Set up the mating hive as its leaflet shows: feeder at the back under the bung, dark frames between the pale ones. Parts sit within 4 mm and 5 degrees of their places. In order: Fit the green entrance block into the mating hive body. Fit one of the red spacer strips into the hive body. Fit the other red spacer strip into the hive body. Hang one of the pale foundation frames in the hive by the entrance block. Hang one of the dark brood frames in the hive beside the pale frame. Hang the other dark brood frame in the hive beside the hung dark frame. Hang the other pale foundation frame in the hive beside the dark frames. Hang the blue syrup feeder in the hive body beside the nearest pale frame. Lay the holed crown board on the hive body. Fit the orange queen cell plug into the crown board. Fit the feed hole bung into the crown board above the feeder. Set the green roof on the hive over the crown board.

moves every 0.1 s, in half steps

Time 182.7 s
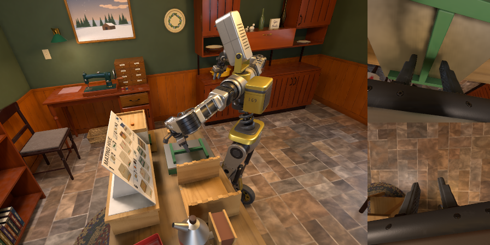C530 R566639666482591536590500543034e647602642 L498690491539592508481500598044e500605428

L501520502
L500512500
hold
hold
L500500500500500500460
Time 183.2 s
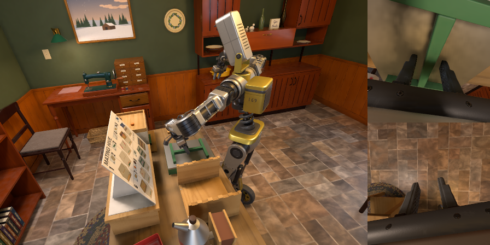C530 R566639666482591536590500543034e647602642 L498693491538592508481499598044e500607428

L500500500500500500460
L500500500500500500477
hold
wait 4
L500484500
L498462501
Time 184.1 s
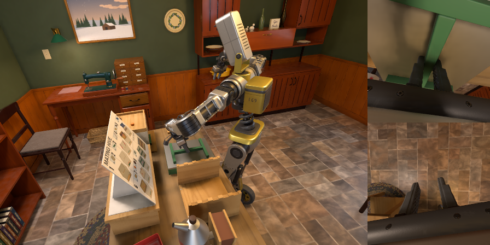C530 R566639666482591536590500543034e647602642 L498692491538592508481500598018e500607428

L499434508500492500500
L497410517500484500500
L496398525500476500500
L494394532500472500500
L492398543500470500500
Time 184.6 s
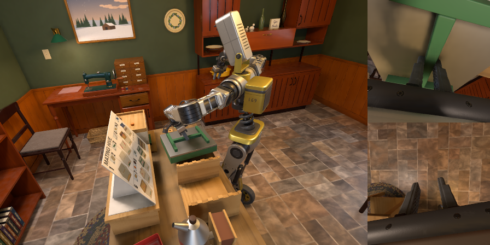C530 R566639666482591536590500543034e647602642 L497669496536592514464500593018e503591427

L487402554500470500500
L483410565502470499500
L476418569502470499500e458632528
L472430570503470498500e447652556
L469438572503472500500
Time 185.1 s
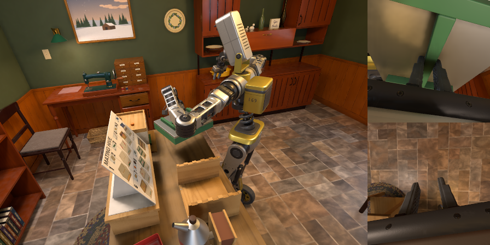C530 R566639666482591536590500543034e647602642 L492646513530592524438500579018e496613433

L464442576502472499500
L456444582502472499500e440522588
L446448582503470500500e448482575
L434452580503468500500e455464567
L424460573503468500500e464462559
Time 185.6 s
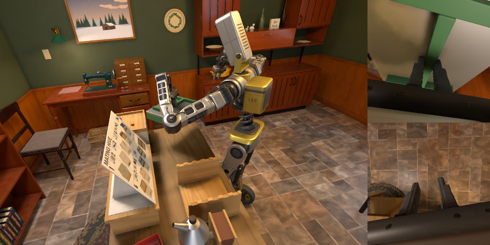C530 R566639666482591537590500543034e647602642 L479633534523592531419501558018e480618456

L412468566503468500500e471468556
L403476553503468500500
L395484539503468500500
L392494525501466502500
L388498512502466503500
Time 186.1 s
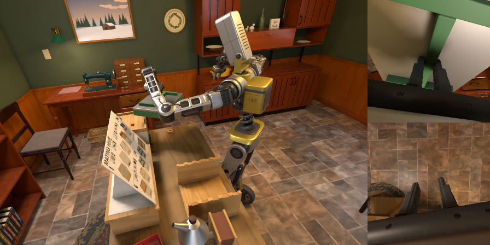C530 R566639666482591536590500543034e647602642 L452628547513592536405501531018e474612471

L387504498502468503500
L386508486503468500500
L390514474503468500500
L391518466502468503500
L396522459500468503500
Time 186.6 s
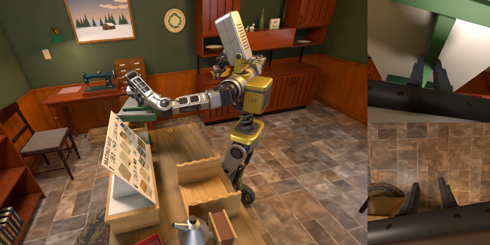C530 R566639666482591536590500543034e647602642 L423632543501592539400501502018e473609478

L401526453500468503500
L421528456502472503500
L444526464502478503500
L469516478501488502500
L487502489
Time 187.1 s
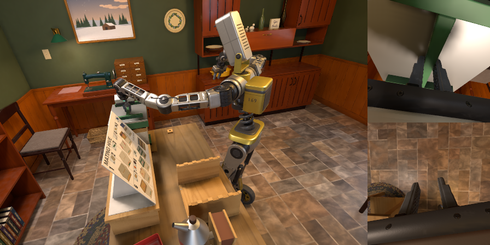C530 R566639666482591536590500543034e647602642 L405640534493592538402501480018e472607483

hold
hold
hold
hold
L502496499
L500500497
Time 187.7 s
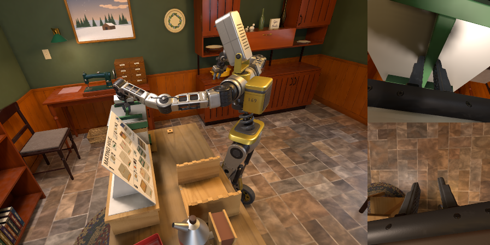C530 R566639666482591536590500543034e647602642 L404640534492592538402500480018e472607483

L498502494500498500500
L499504491
L501504494500498500500
L500506497
L500506500
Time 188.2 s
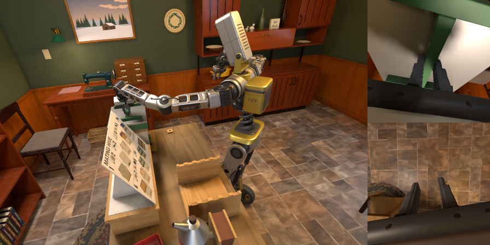C530 R566639666482591536590500543034e647602642 L404643533492592538402500478018e472608482

L503506500
L503506500
L502504499
L500504500
L500506500
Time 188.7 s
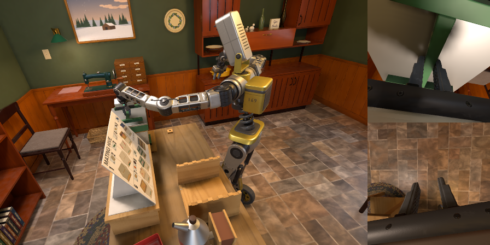C530 R566639666482591536590500543034e647602642 L404646533492592538402500478018e472609482

L502508499
L502506499
L502504499
L501504502
L500506500
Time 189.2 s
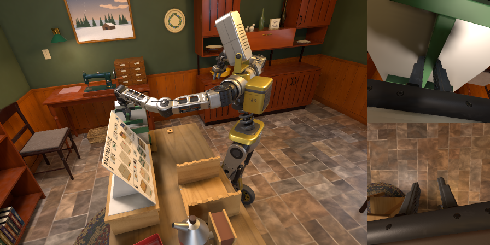C530 R566639666482591536590500543034e647602642 L404649533492592538402500478018e473611481

L502506499
L502506499
L502506499
L502506499
L500506500
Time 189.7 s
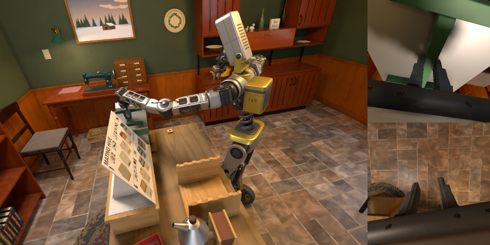C530 R566639666482591536590500543034e647602642 L404652533492592538402500478018e473612481

L500502500
hold
hold
L500496500
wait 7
L500500500500500500522
hold
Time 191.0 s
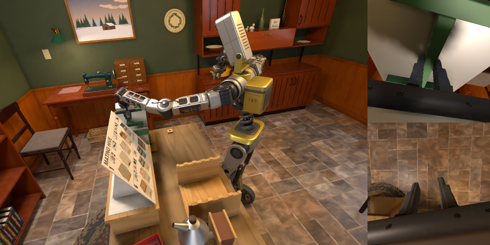C530 R566639666482591536590500543034e647602642 L404652533492592538402500479032e473612481

hold
hold
hold
hold
L502478499
L504454502
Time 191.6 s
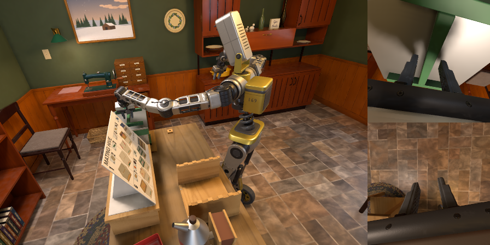C530 R566639666482591536590500543034e647602642 L404649533492592538402500478040e473612481

L517440513
L532440524498500501500
L556454529496498505500
L578472529495498506500
L596486519
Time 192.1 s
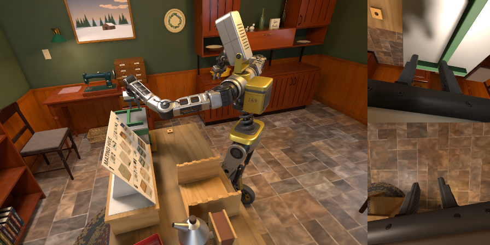C530 R566639666482591536590500543034e647602642 L418637539488593535403495477040e473611474

L604492503
L606502482502500496500
L600508464504502492500
L575516463504502492500
L545522470504502495500
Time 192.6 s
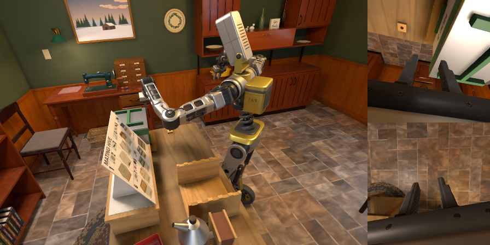C530 R566639666482591536590501543034e647602642 L442639533490592537403499478040e480614455

L523518484
L507508492
L502502499
hold
hold
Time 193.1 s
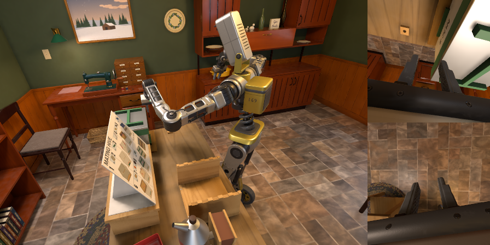C530 R566639666482591536590500543034e647602642 L444640532491592538402500478040e482614451

hold
hold
hold
hold
hold
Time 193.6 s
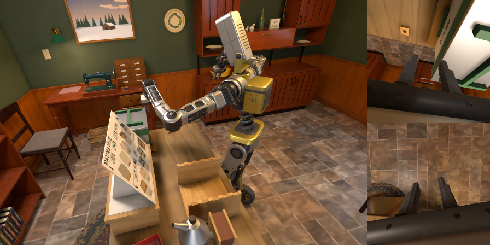C530 R566639666482591536590500543034e647602642 L444641532491592538402500478040e482614451

done
